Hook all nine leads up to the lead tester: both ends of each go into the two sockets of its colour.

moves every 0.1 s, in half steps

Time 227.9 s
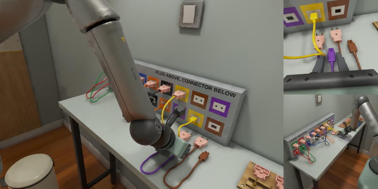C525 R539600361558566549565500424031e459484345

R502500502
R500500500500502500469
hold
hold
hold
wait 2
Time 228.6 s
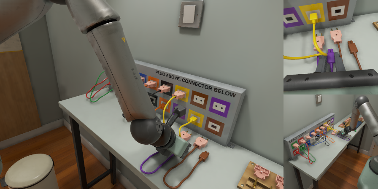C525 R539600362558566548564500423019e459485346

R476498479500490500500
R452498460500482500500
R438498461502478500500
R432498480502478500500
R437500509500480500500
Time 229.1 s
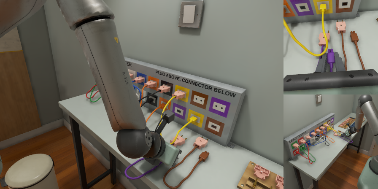C525 R526600355550565557575500434019e459481339

R443500536500484500500
R446502550500486500500
R448500552500488500500
R454490553500492502500
R462480552500496502500e468474529
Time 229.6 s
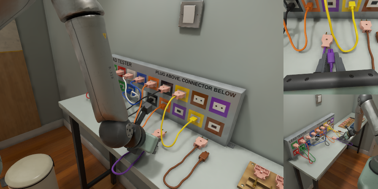C525 R513600365543565562582500443019e454477344

R486462551500504500500
R516450554500514500500
R543458561500516500500
R562472570500516500500
R569482568500516500500
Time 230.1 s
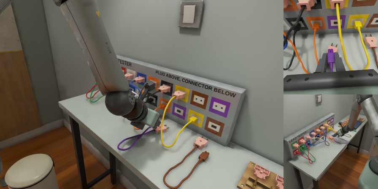C525 R516590381548565558577500436019e446471351

R567484560500514500500
R564490540500508500500
R556494521500504498500
R544498517
R532500520
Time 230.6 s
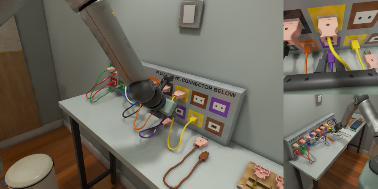C525 R534587394553565554571500430019e449476354

R519500512
hold
hold
R500500502
hold
hold
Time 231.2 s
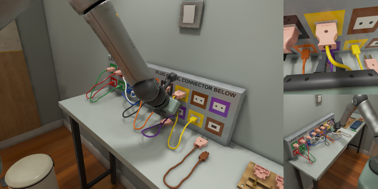C525 R536587396553565554571500430019e450477354

R500500504498498502500
R501502506
R507502509
R511502511
R514500516
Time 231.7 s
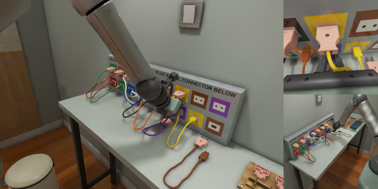C525 R538587397553566554572500430020e451478354

R516502520
R517504526502500498500e506516517
R519506530
R519506530500498498500
R513504524
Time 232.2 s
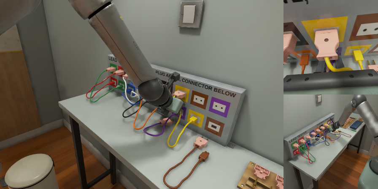C525 R539587399553564555572501430020e452480356

R505502511496500502500
R496500500
R494500497496500502500
hold
hold
R496500500494500503512
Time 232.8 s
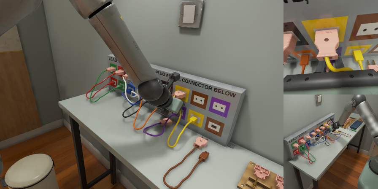C525 R539587399553564555572501430020e452479356

hold
hold
hold
R491490491
R475470475
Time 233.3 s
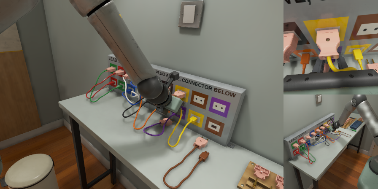C525 R538586398553566554572500430031e450478355

R462454459
R455442453
R452438444500500502504
R453438438
R474462431496498504500
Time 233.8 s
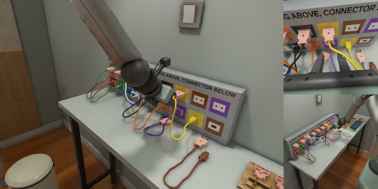C525 R526571385552566554572500430035e438463345

R509500423491500509500
R537530422488500513500e532520486
R549544427488500513500
R552548432489500511500
R556550430487500511500
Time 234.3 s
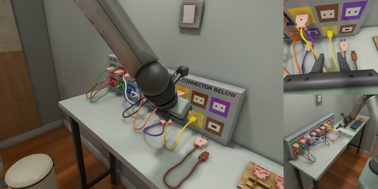C525 R535577365545576547572500430035e446468341

R554550432487500511500
R554550434489500511500
R551550445491500509500
R544554469493500507500
R529542489496500504500
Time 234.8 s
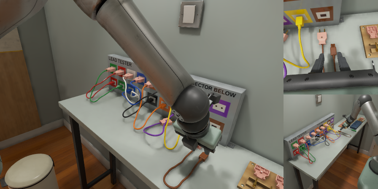C525 R548590350538584540572500431035e460484341

R514520498
hold
hold
hold
hold
R505516507498502500500
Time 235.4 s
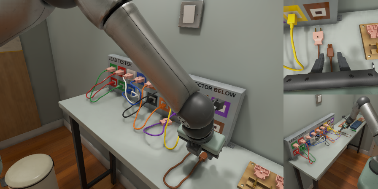C525 R551594349537584539572500431035e462486341

R511530513
R510532515
R509524511
hold
R502504500
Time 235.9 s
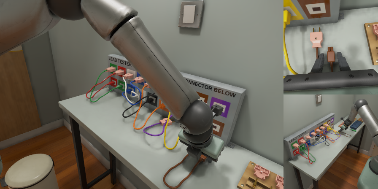C525 R553601353537585538572500430035e464492343

R500500498500500500465
hold
hold
hold
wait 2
R526498519
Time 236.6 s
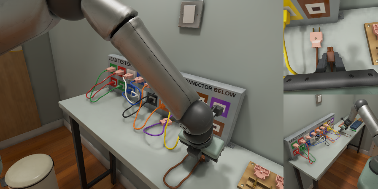C525 R553601352537585538572500430020e464492343

R550498538
R553500548
R541498549
R511500548
R483494542
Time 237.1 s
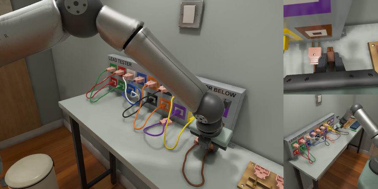C525 R564601364537585538572500430020e467501350

R479464526
R491438511
R503440508
R509458513
R509478509
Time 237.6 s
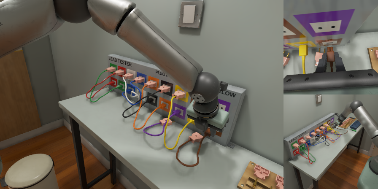C525 R562588369537585538572500430020e462493354

hold
R500500500
hold
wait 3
R502500502
R504500504e505502495
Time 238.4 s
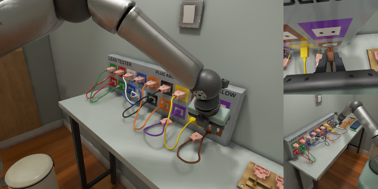C525 R562588370537585538572500430020e462493354

R507500507
R511500511
R514502518
R516502522502500500500
R517504526504500498500
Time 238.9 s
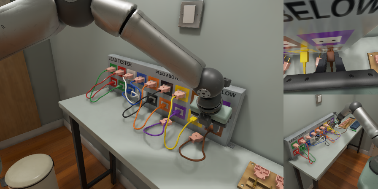C525 R565588372537585537571500430020e463496354

R518506532504500496500
R513506528
R513506526
R505504513502500498500
R498500500500500500500
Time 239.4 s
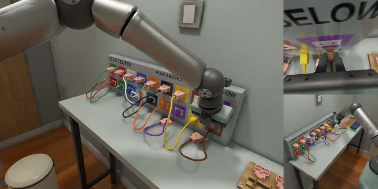C525 R565588373537585538571500430020e463497355

R496500498
hold
hold
R498500500500498502512
hold
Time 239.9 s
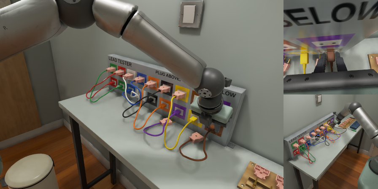C525 R565588373537585538572500430032e463496355

hold
hold
R493486493
R482462484
R462464477500506500500
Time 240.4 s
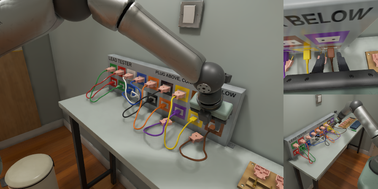C525 R563584371536585538572500430032e461492354

R438496479498514502500
R427528485498516504480
R432546492496516504500
R454550501496514502500e489490507
R482544520
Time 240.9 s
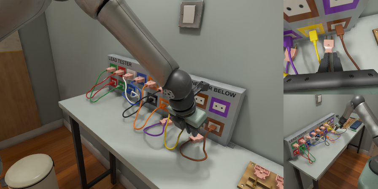C525 R547591368540586530561499421012e454482356

R500532520500502502526
R503516512
hold
hold
hold
hold
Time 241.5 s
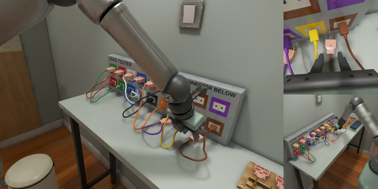C525 R547594370540587530561500421037e455485358

R507516507
R513530512500498500500
R515532512
R513526510
R507516509
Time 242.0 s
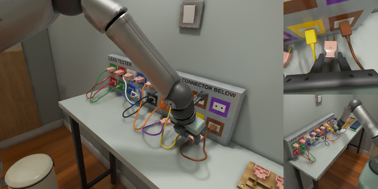C525 R550600372539587531562500421037e458490358

hold
hold
R500502502500500500463
hold
hold
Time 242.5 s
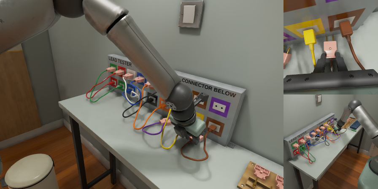C525 R550601372539587531561500421026e459491358

hold
hold
hold
R484488478500496500500
R467470454500494500500
R460440447500496500500
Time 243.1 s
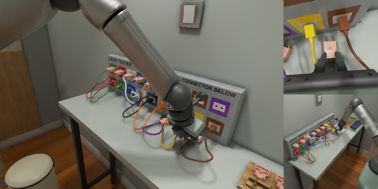C525 R546598367539587531563500422025e457486355

R460420465500494500500
R468410494498492500500
R484410518498490502500
R497420542500488502500e466470512
R508434553500488500500e478484514
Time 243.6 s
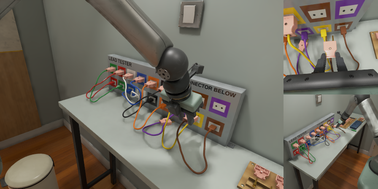C525 R540575368536587534569500428025e445472354

R516454552500492500500e492500517
R521474543500494500500
R516490522
hold
hold
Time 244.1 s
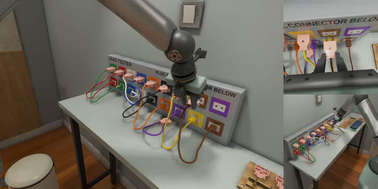C525 R543568377534587536573500431025e444473357

R500500500
hold
R502500502
R505500505
R507500507
R509500509
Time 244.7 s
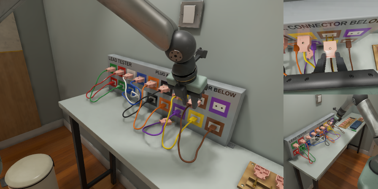C525 R544568378534587536573500431025e445473358

R515500514
R516500518
R518502522502500500500
R519504528504500498500
R518506532504500496500
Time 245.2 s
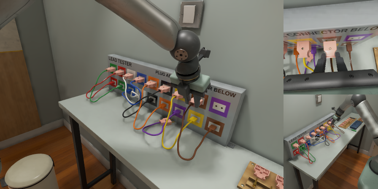C525 R547568380533587536573500431026e447477360

R522506539505500495500
R518506534
R517506530
R508504515504498496500
R500500500502498498500
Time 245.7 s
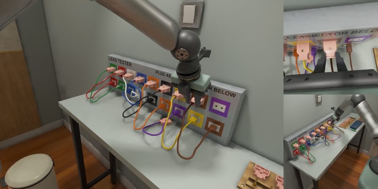C525 R548568381534587535572500431025e447477361

R498500498
hold
R498498500
hold
R498498500500498500512
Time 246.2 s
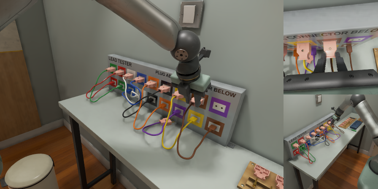C525 R547568381534587536572500431031e447476360

hold
R496494496
R485472486
R470452482500502500474
R444476499500514500500
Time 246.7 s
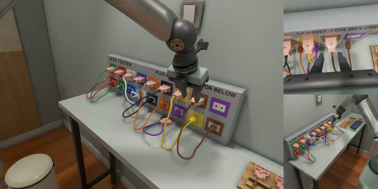C525 R542561378535587535571500430037e443472359

R421516521500526500500
R412536532500530498500e433462518
R411538534500530498500e439470519
R413542534500530500500e445480526
R424548533498528502500e456492531
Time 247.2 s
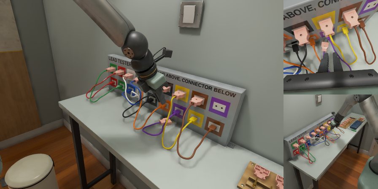C525 R518572387544586524548500412011e425462364

R456560529498520502500e490514531
R493572525500512500500e527532527
R520576520500506500500e552542518
R530570520500502500500
R525558525
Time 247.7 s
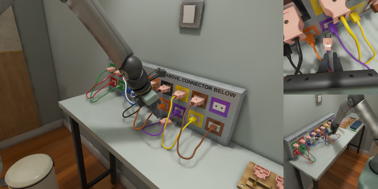C525 R520591394546587520540499409011e432471371

R515542530500500500526
R506520519
R501506506
R502500504
hold
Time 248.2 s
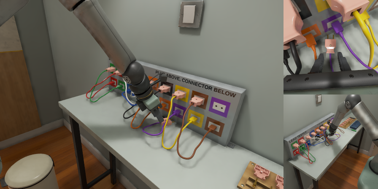C525 R521595397546587520540499409037e436475373

hold
hold
R511514505502498500505
R519528506
R521532507
R517528510500500500460
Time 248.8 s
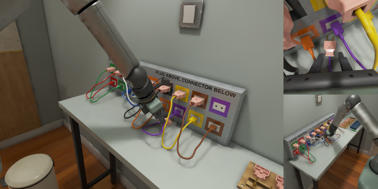C525 R523598397545586522542501409042e441478371

R511522507498500500460
R505516505498500500467
hold
R504512502
hold
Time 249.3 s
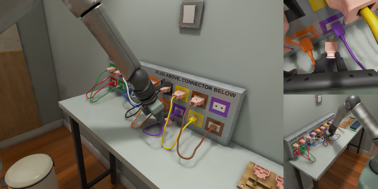C525 R524599398545586522542501409025e442479370

hold
R504512502498500500515
hold
hold
hold
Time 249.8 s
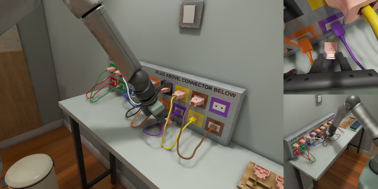C525 R525600398545586523542501409040e443479370

hold
hold
hold
hold
hold
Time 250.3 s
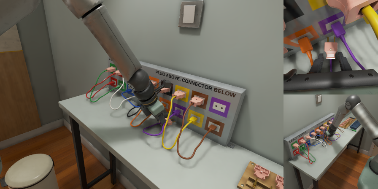C525 R525600398545586523543501410040e443479370

hold
hold
R500508502
R500510502498502500460
hold
hold
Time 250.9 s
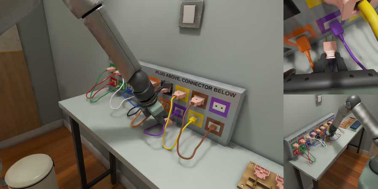C525 R525601397546586522541501409026e444480369

hold
hold
hold
R480494486498490502500
R458476467498484502500
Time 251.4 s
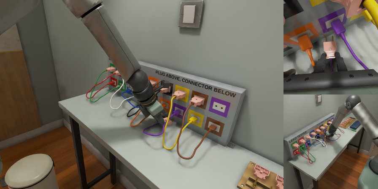C525 R523600397545587522544501410026e443478367

R449446458498488500500
R447424470500490500500
R452410476500492502500
R467402474500494502500
R486400478
